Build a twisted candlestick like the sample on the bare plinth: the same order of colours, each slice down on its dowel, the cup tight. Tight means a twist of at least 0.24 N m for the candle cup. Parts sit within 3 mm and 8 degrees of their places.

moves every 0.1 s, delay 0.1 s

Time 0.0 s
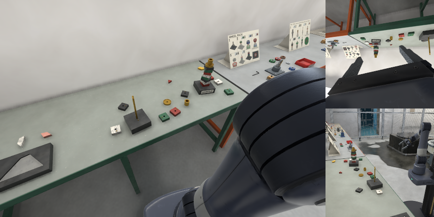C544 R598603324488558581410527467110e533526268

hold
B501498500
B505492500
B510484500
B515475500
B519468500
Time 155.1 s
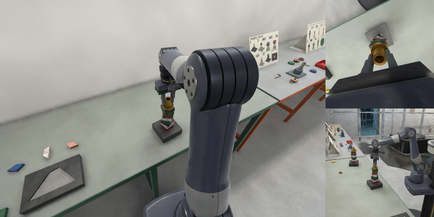C544 R507617378500600500408500460036e524532300

hold
hold
hold
R501499500500496500500
R501499500500477500500
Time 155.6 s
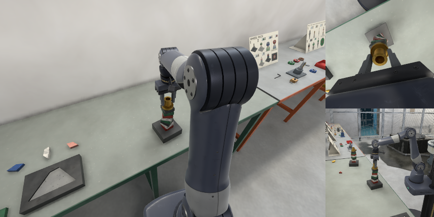C544 R507617378500600500408500461046e524532300

R501500499500456500500
R501500499500446500500
R500499499500444500500
R500499500500444500500
R501499500500444500500
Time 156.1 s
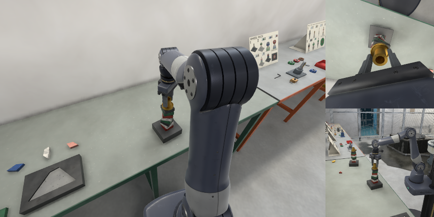C544 R507617378500600500460500409046e524532300

R501500499500444500500
R501500499500444500500
R500500499499445500500
R500499500499444500500
R501499500500444500500
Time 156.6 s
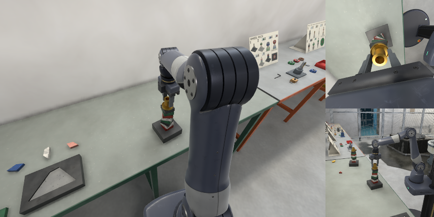C544 R507617378500600500559500419046e524532300

R501499499500444500500
R501500499500444500500
R500500499500443500500
R501500499500444500500
R501499499500444500500
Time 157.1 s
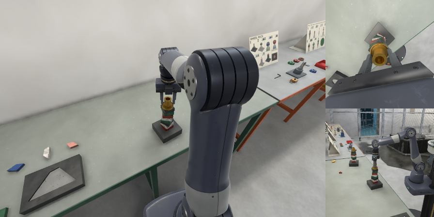C544 R507617378500600500599500511046e524532300

R501499500500445500500
R500499500500445500500
R500500499499445500500
R500500499500445500500
R501500500500444500500
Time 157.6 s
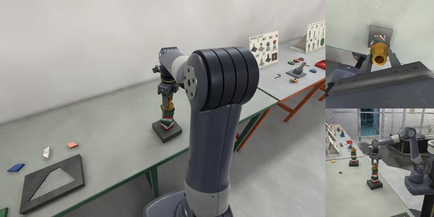C544 R507617378500600499531501595046e524532300

R501499499500444500500
R501499499500444500500
R501499499500444500500
R501500500500444500500
R500500500500444500500
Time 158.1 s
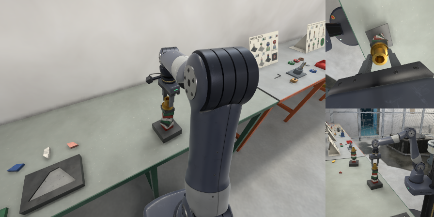C544 R508617378500600499433500574046e524532300

R500500499500444500500
R500499499500448500460
R501500499500468500460
R501501500500488500460
R501501500500498501463
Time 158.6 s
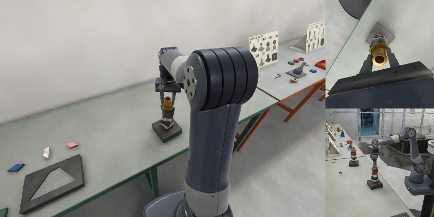C544 R507617378500600500400500502036e524532300

hold
hold
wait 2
R501500499500524500500
R501500499500547500500
R501500499500555500500
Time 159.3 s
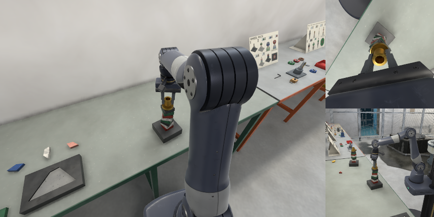C544 R507617378500600499403500525035e524532300

R501500500500556500500
R501500500500557500500
R501500500500556500500
R501500500500556500500
R501500500500556500500
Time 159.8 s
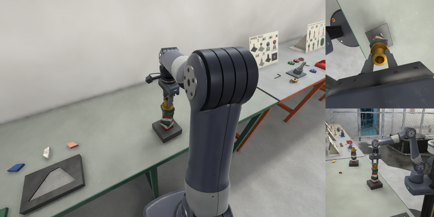C544 R507617378499600500473500596035e524532300

R501500500500556500500
R501500500500556500500
R501500500500555500500
R501500500500555500500
R501500500500557500500
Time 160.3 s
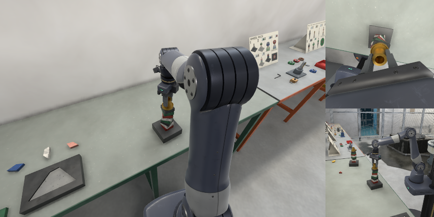C544 R507617378499600500562501579035e524532300

R501500500500556500500
R501500500500556500500
R501500500500556500500
R501500500500556500500
R501500500500556500500
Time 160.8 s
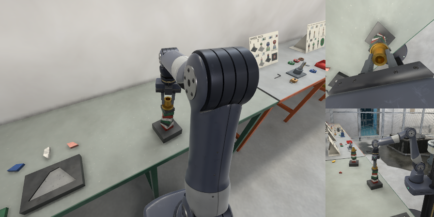C544 R507617378499600500599501486035e524532300

R501500500500556500500
R501500500500556500500
R501499500500556500500
R501499500500556500500
R501499500500556500500
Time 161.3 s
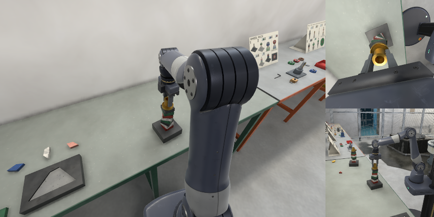C544 R507617378500600500537500407035e524532300

R501499500500556500500
R501499500500555500500
R501499500500556500500
R501499499500557500500
R501499499500552500500
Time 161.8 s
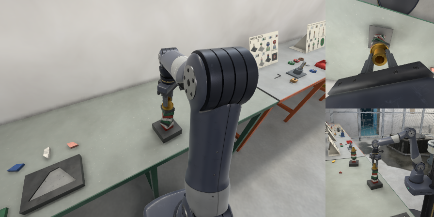C544 R507618378500600500430500428035e524532300

R501499499500533500500
hold
R501499499500502500500
hold
hold
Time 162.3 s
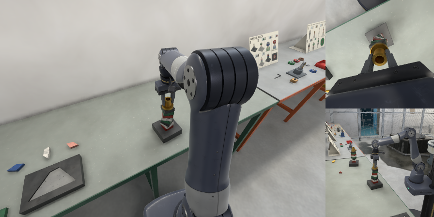C544 R507618378500600500408500461035e524532300

hold
hold
R501499499500500500510
hold
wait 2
R501500500500487500500
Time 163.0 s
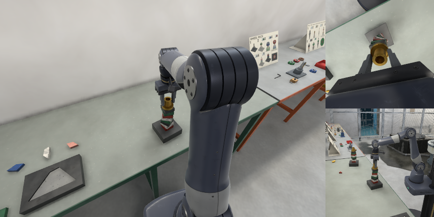C544 R507617378500600500408500461045e524532300

R501500500500465500500
R501499500500450500500
R500499499500445500500
R500499499500444500500
R500500499500444501500
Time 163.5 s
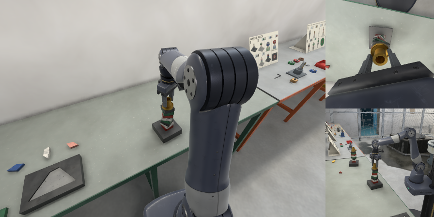C544 R507617378500600500459500409045e524532300

R501500500500443501500
R501500500500444500500
R501499499500445500500
R500499499500444500500
R501500499500444500500
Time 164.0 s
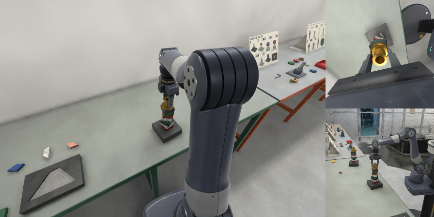C544 R508617378499600500559500419045e524532300

R501500500500445500500
R501500500500445500500
R500499499500444500500
R500499499500444500500
R501499499500444500500
